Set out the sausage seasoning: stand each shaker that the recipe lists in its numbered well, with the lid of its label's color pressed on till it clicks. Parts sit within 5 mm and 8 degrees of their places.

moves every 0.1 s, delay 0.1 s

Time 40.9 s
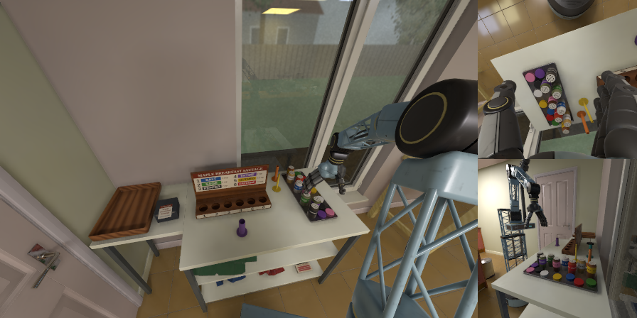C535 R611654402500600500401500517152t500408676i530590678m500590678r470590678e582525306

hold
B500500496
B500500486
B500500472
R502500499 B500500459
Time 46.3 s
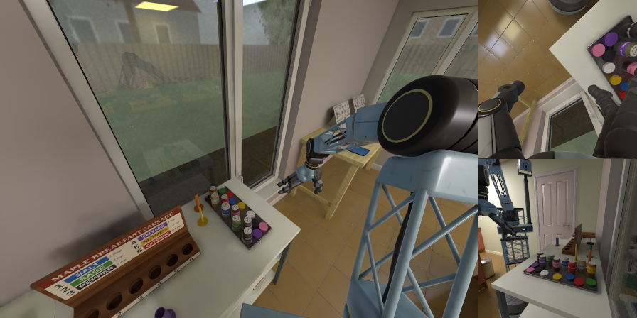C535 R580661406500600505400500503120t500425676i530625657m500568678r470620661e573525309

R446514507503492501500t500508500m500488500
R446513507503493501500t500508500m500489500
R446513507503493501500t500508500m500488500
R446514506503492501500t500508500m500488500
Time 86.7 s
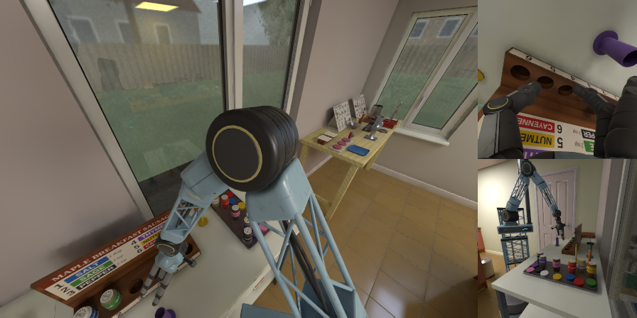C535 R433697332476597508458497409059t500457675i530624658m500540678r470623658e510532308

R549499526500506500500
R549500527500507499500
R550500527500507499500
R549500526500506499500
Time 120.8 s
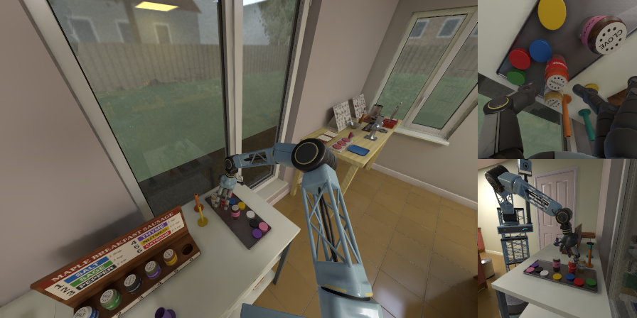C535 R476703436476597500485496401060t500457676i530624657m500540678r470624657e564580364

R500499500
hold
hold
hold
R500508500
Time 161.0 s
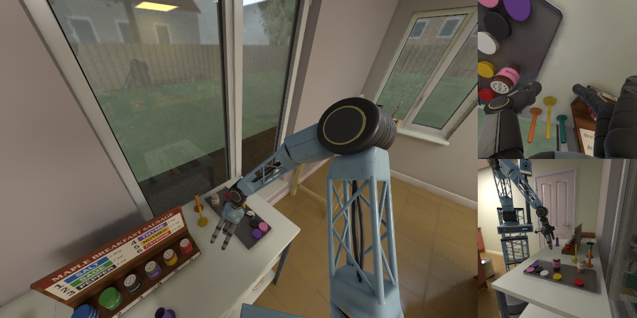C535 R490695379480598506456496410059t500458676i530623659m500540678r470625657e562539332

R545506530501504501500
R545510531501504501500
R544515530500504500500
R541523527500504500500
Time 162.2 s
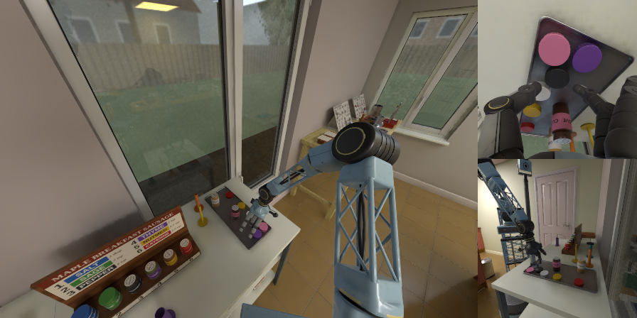C535 R524719402479597509447497415059t500458676i530623659m500540678r470625657e585558346

hold
hold
hold
R500508500
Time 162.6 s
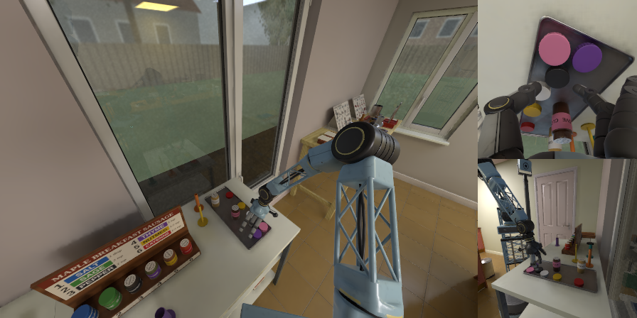C535 R524719402479597509447497415059t500458676i530623659m500540678r470625657e584558346

R500516500
R500519500
R500516500
R500509499
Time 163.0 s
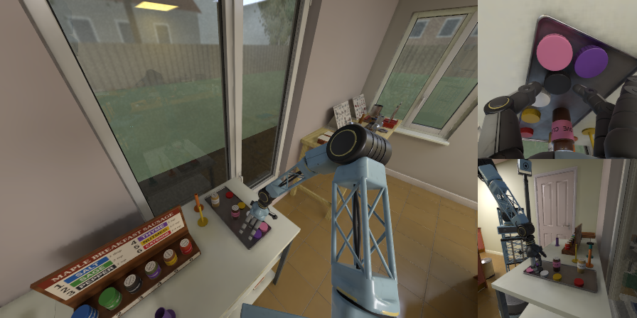C535 R524725402479597509447497415059t500458676i530623659m500540678r470625657e583562349

hold
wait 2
Rt500502500i500502498m500498500
R500501500t500505500m500495500
Rt500505500m500495500
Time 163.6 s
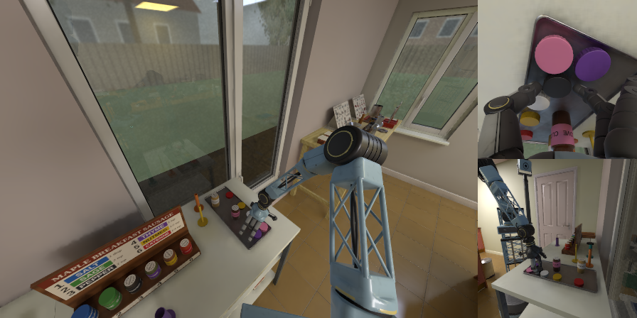C535 R524726402479597509447497415058t500458676i530623659m500539678r470625657e582562350

Rt500505500i500502498m500495500
Rt500501500m500498500
Rt500504499i500501499m500494498r500497503
R500499500t500506499i500497503m500490498r500493506
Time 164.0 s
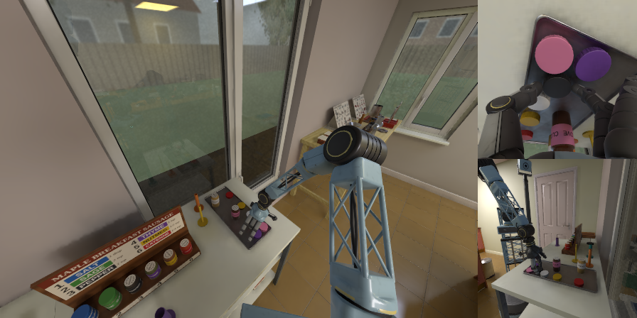C535 R524726402480597510447497415053t500460676i530622660m500537679r470625657e582562350

R500491500i500493506r500493506
R499479499t500507498i500491507r500492506
R495465497i500491506m500491498r500492506
R490456494500499500500t500507499i500493505r500492506e503473476
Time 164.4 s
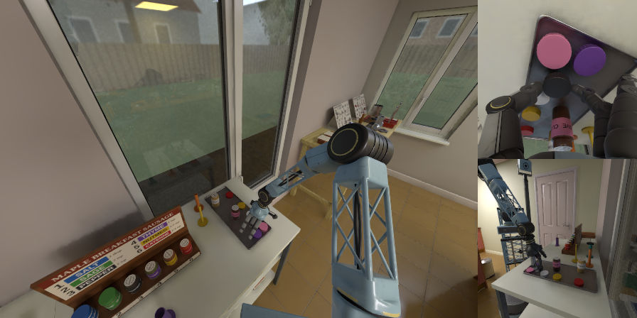C535 R523718401479597509447497415051t500461676i530612667m500536678r470615664e583557345

R482452489500498500500t500506499i500494504r500492505e498470474
R473454485499497500500i500492505r500492505e494472475
R466460480499497500500i500495503r500492505e488475479
R461467478500496501500i500496502r500492505e483479482
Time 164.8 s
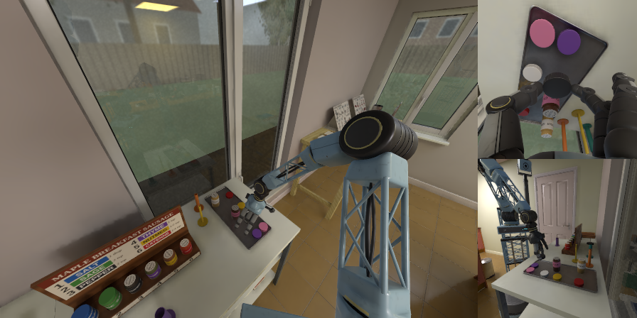C535 R513699395479597509450497413051t500461676i530604672m500535678r470606671e580545335

R456475475500496501500i500497501r500492504
R454481473499495500500
R452486472499495500500i500496502
R452490472500495500500i500495502r500496502
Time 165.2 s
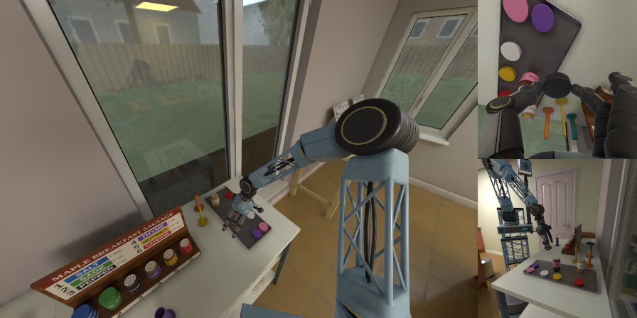C535 R494691384479597507456497410051t500461676i530601674m500535678r470598675e570538330

R451494471500496500500
R451496471500496500500i500496502r500497501
R451499471499495501500
R452500471499495501500
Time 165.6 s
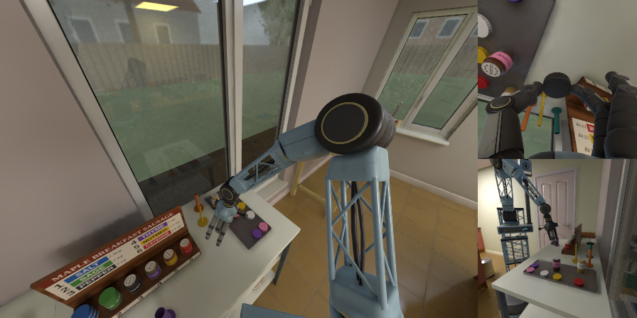C535 R474689372478597506462497408051t500461676i530596676m500535678r470594676e556536329

R452500471500495501500
R450500470500495500500
R451500470500495500500
R452500471500495500500
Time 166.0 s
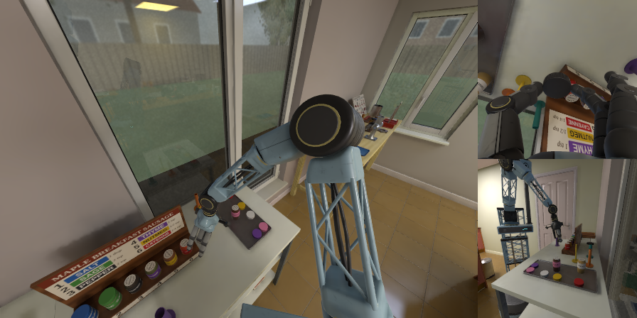C535 R453689360478598504468497405051t500461676i530595676m500535678r470594676e541537328

R452499471500495501500
R451499471500496501500
R451499471500496500500
R451500471500495500500
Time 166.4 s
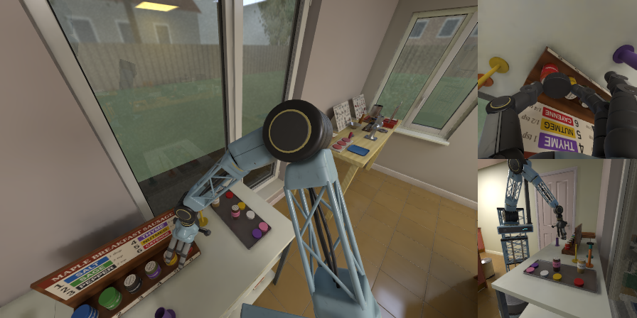C535 R433689348478597503474497403051t500461676i530595676m500535678r470594676e526539327

R451500471500495500500
R451500472500495501500
R451499471500495501500
R452500470500496501500
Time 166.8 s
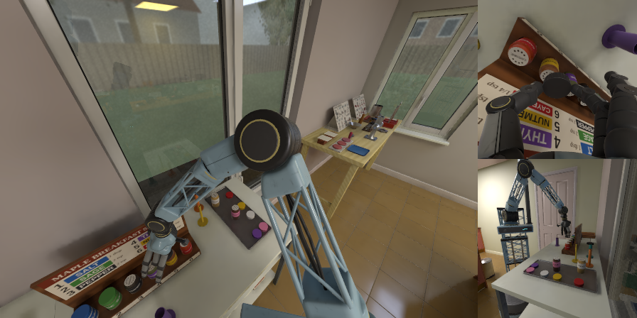C535 R415689338478597501481497402051t500461676i530595676m500535678r470594676e516542326

R452500471500496500500
R452501471500495500500
R454502473500495501500
R459504475500496501500
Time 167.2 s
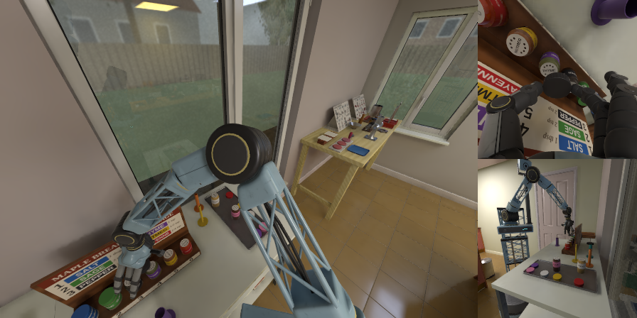C535 R394689325478598499487497401051t500461676i530595676m500535678r470594676e501548324

R471505482
R483507489500498501500
R493504496
hold
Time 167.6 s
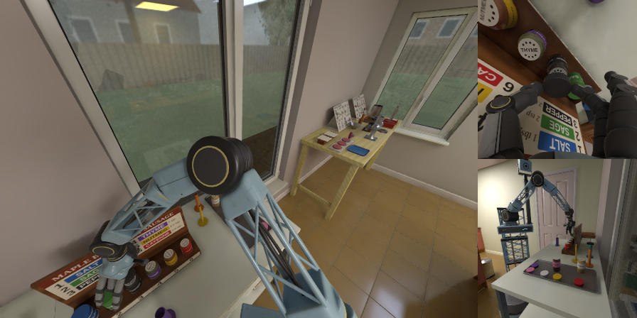C535 R383692319478597499491497400051t500461676i530595676m500535678r470594676e491554322

R500499500
hold
hold
hold
R501508499
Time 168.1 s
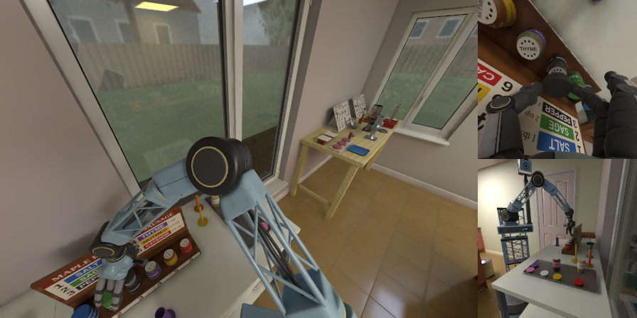C535 R383692319477597499491496400051t500461676i530595676m500535678r470594676e490554322

R501516498501500499500
R500519497
R500516498
R501514499
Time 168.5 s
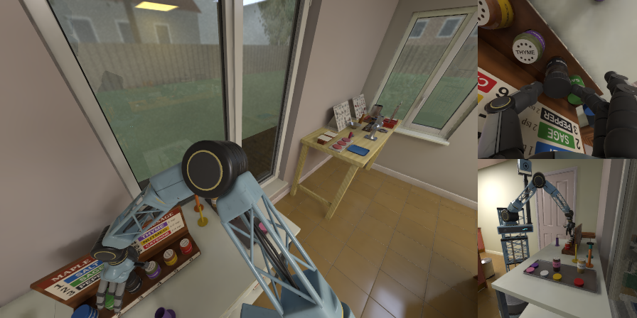C535 R383698318478598499491497400051t500461676i530595676m500535678r470594676e487557322

R501513500
R500511500
R500509500
R501506500
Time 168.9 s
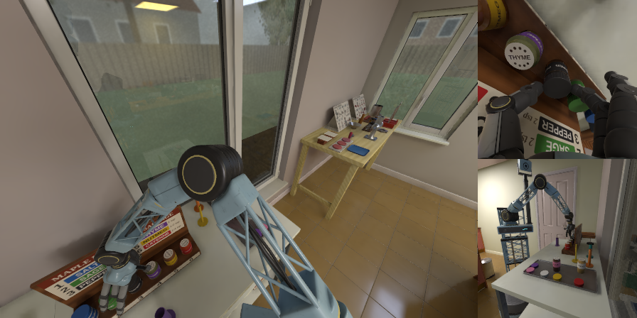C535 R383703318478598499491497400051t500461676i530595676m500535678r470594676e485559323

hold
hold
hold
R501504500t500509499i500502499m500487498r500503499
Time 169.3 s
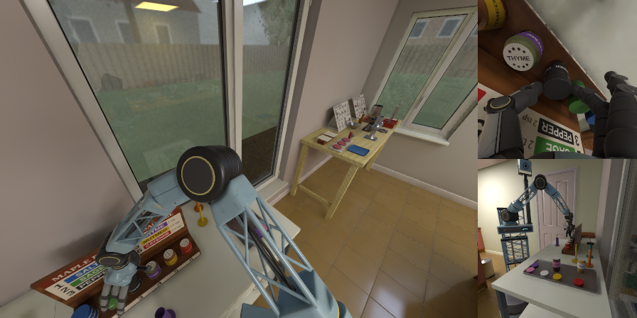C535 R383703318478598500491498400051t500461676i530595676m500535678r470594676e484559322

R501505500t500517496i500505497m500476493r500506497
R501507500t500525493i500504498m500463487r500505498
R501510499t500526492i500501499m500462486r500501500
R501511499i500498501m500463487r500498501
R501513499i500497502r500496502
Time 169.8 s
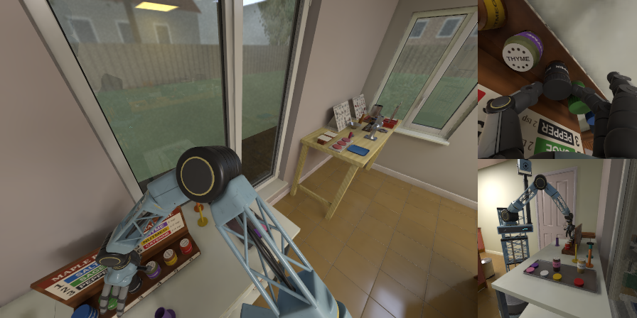C535 R382704318477597500491498400048t500462675i530598674m500534677r470599674e483560322

R501513499i500497501
R501514499
hold
R501512499
R501508499
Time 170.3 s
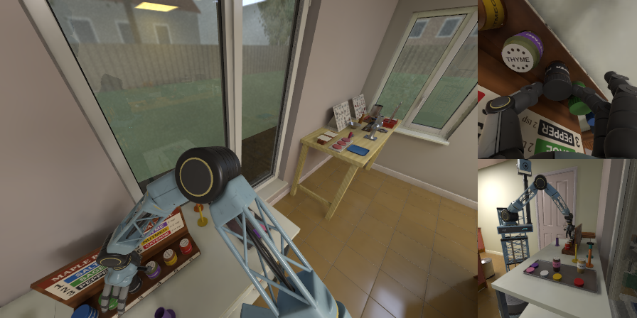C535 R382705318477597500491498400048t500463675i530595676m500534677r470596676e483560322

R501502499
R501497499
R501492499
R500492499
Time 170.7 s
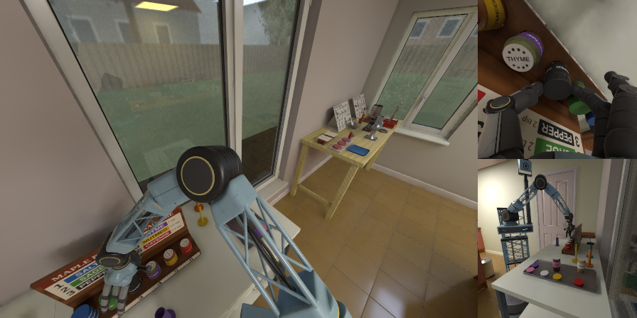C535 R383704318478598500491498400049t500463675i530595676m500535677r470596676e484559322

hold
hold
hold
R501499500
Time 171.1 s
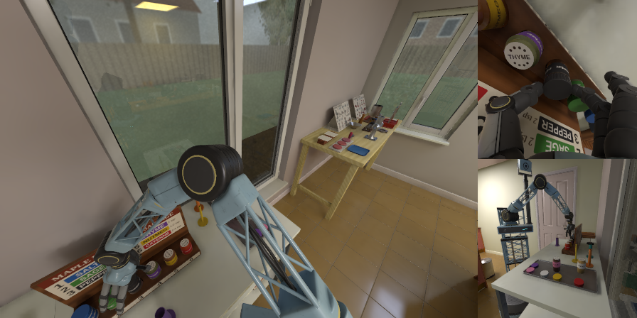C535 R383702318478598499491497400049t500463675i530595676m500535677r470596676e485558322

hold
hold
hold
R500504500t500513497m500480495
R500508500t500499500m500499500
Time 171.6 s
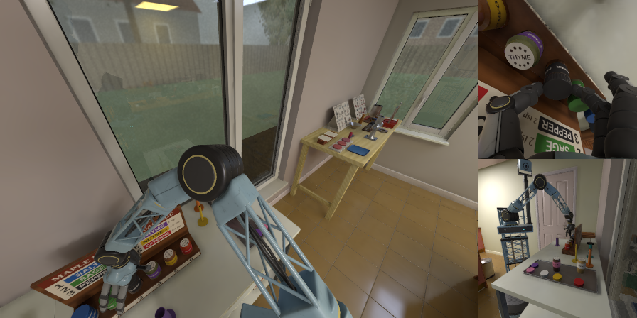C535 R383702318478598499491497400049t500463675i530595676m500535677r470596676e485559323

R500507500m500501500
R501503500
Rt500499500
Rm500500499
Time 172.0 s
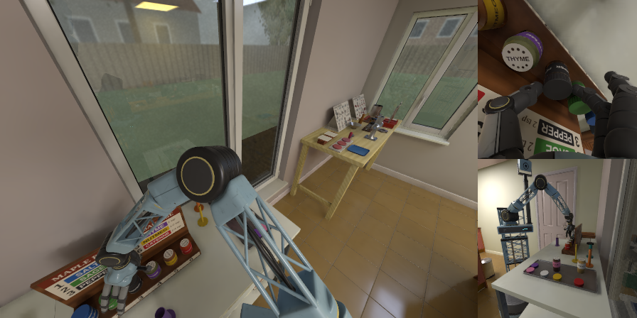C535 R383704318478598500491498400053t500461675i530595676m500537677r470596676e484560323

R501499500t500497500m500502500
R504491499
R509482500
R524478504t500499500i500510495m500502500r500510495
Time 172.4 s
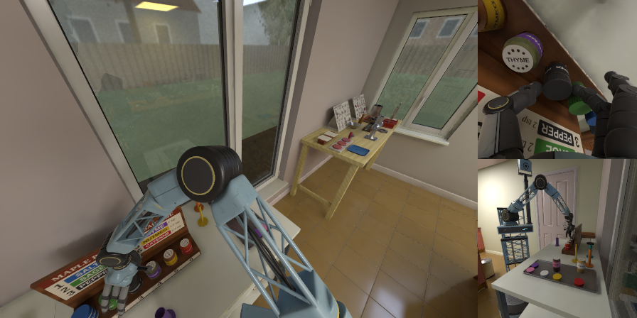C535 R384702318478598500491497400057t500459675i530595676m500538677r470596676e487557322

R538479510500499500500t500499501i500519489r500517491
R549487516i500520488m500502501r500519489
R553494519499498500500i500515491r500515490
R554499521i500510493r500509493
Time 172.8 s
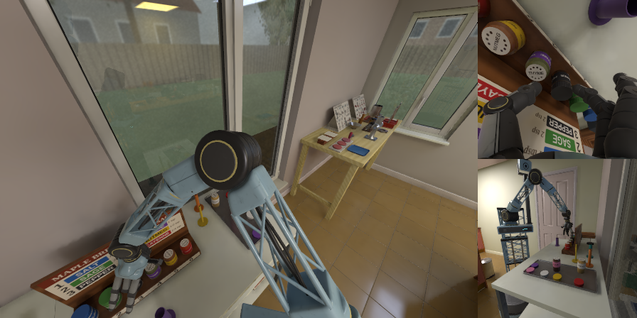C535 R400695322478597500492498400060t500457676i530613665m500540678r470613667e501548324

R554500523499498500500i500508493r500506495
R554500523i500506495r500505496
R553500523500498499500
R553500524500498499500r500505496
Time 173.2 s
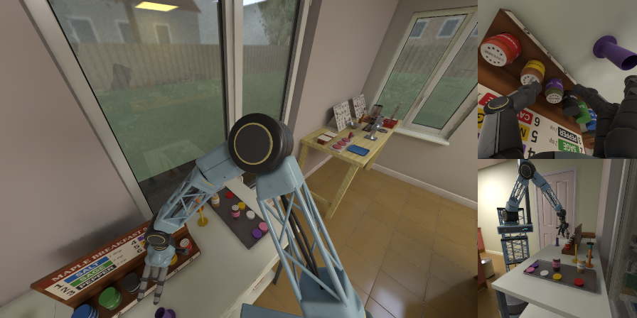C535 R422695332477597499494497400060t500457676i530624658m500541678r470620661e519542328

R552500525r500504497
R553500525500499500500
R552500525500498500500
R551500525
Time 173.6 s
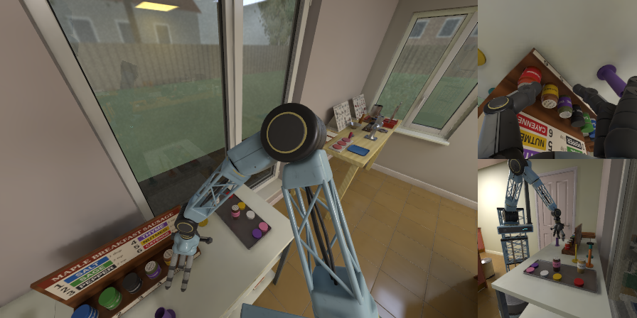C535 R444695342477597498497498400060t500457676i530625657m500541678r470624658e537540332

R552501527499498499500
R551500527499498500500
R552500527500498500500
R552500526
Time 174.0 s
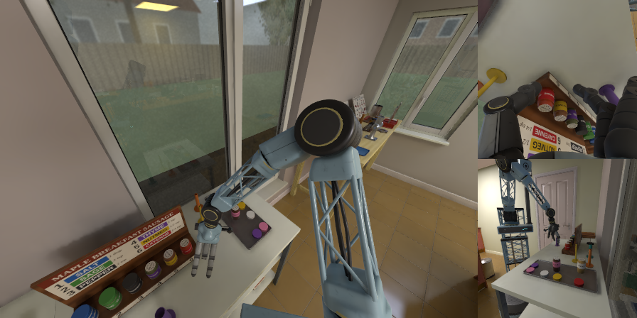C535 R463695352477597497500497400060t500457676i530625657m500541678r470624657e552541334

R551501526500498500500
R551501527e545506500
R551501528500498500500
R551501527
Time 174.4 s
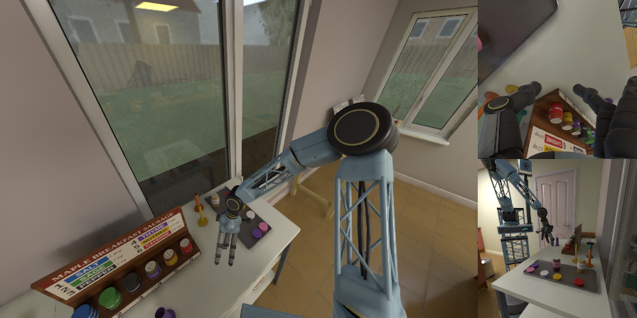C535 R487696364477597497503497400060t500457676i530625657m500541678r470624657e577543334

R550503527500499499500
R550507527500499499500
R550511526500498500500
R547519525500498500500
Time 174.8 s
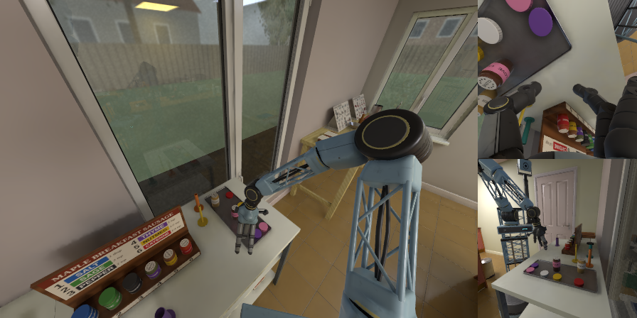C535 R508698375477597496505497400060t500457676i530625657m500541678r470624657e595549334

R544526523
R534535519
R523538512500499499500
R512533506
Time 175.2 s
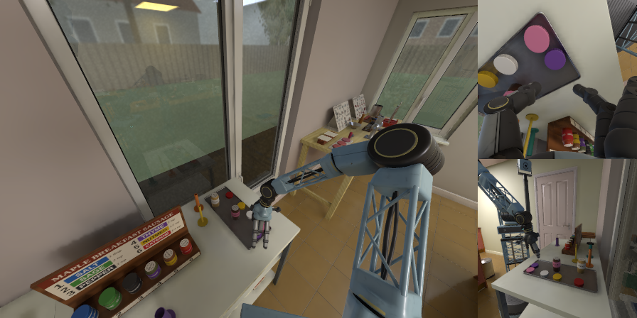C535 R524707383477597495507496400060t500457676i530625657m500541678r470624657e604558337

R505523502
R500511500
hold
hold
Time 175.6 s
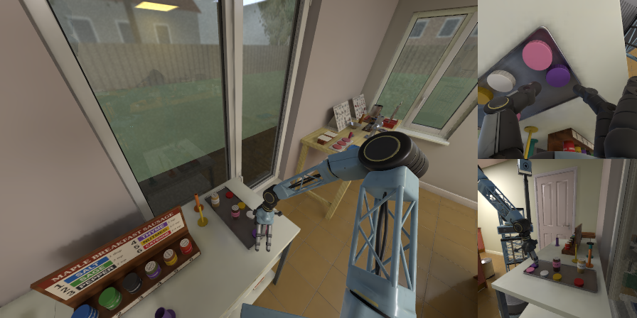C535 R527718385478597495508496400060t500457676i530625657m500541678r470624657e604564342

hold
hold
R500508500
R501516500
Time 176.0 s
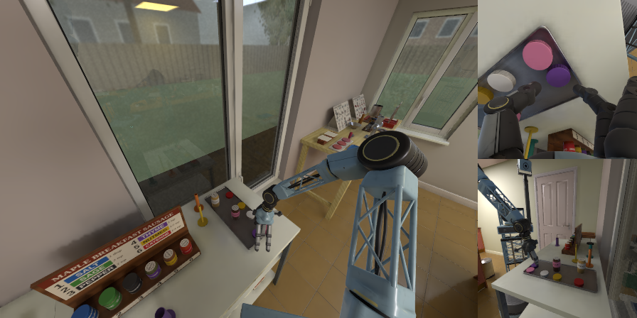C535 R527718385478597495507497400060t500457676i530625657m500541678r470624657e604564342

R500519501
R499515503
R500507506
R500501507
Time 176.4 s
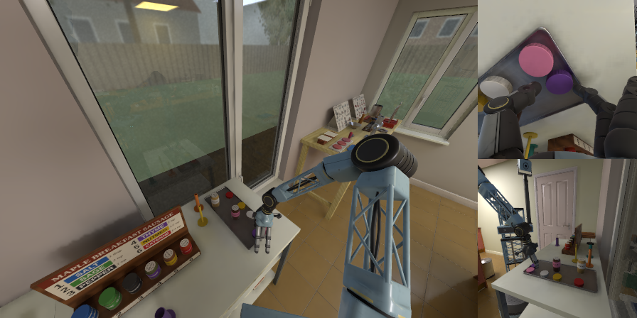C535 R527725386478597495507496400060t500457676i530625657m500541678r470624657e602569346

R500496504
R499495501
R500496499
hold
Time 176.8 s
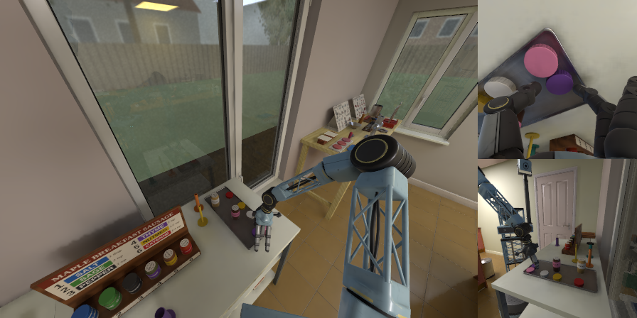C535 R527723387478597495507497400060t500457676i530625657m500541678r470624657e603568346

hold
hold
hold
R500503499
R501506499
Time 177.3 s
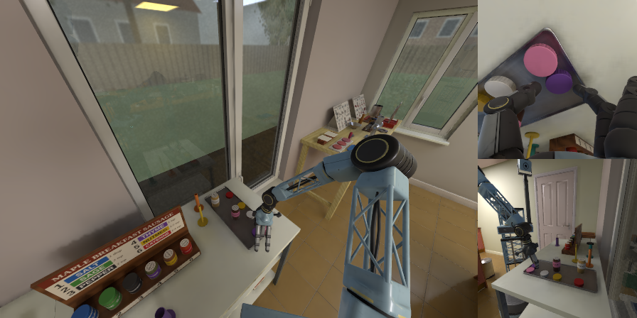C535 R527724387478597495507497400060t500457676i530625657m500541678r470624657e603568346

R501507499
R500506500
R500504500
hold
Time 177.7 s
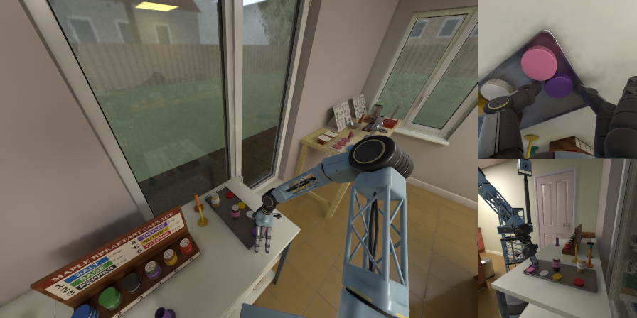C535 R527726387478597495507496400060t500457676i530625657m500541678r470624657e602570347

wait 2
Rt500502500m500497500
R500501499t500505500m500495500
Rm500495500
Rt500505500m500495500
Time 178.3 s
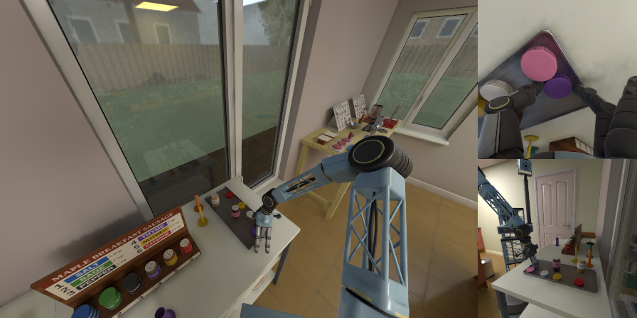C535 R527726387478597495507497400054t500460676i530625657m500537678r470624657e602570347

R500501500t500501500m500499500
Rt500503500m500495499r500499501
R500499500t500505499i500496504m500490498r500493506
R499491500t500506499i500491508
R498480499t500507499m500490498r500492506
R494465497i500492506r500492506
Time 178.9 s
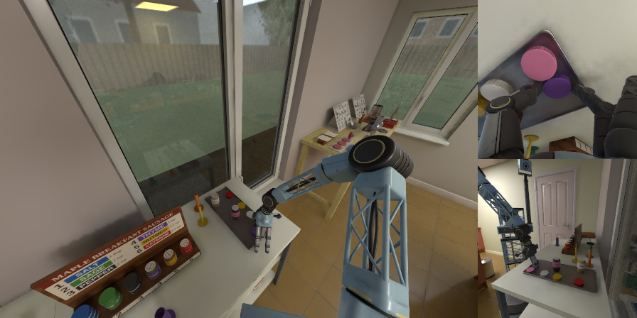C535 R527724387478597495507497400051t500461676i530619662m500535678r470619662e603567345

R489455495500501500500i500492506r500492506
R481452491i500492506r500492505
R473454488500501501500i500492505r500492505
R464461485500502501500i500496503r500492505
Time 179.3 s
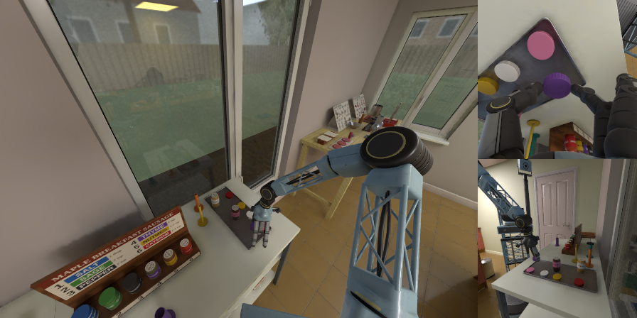C535 R521706384478598496506497400051t500461676i530610669m500535678r470609669e600555337

R458467482r500492505
R453474480499502500500i500498501r500492505
R451481479499502500500i500500499r500494503
R449487478499502500500
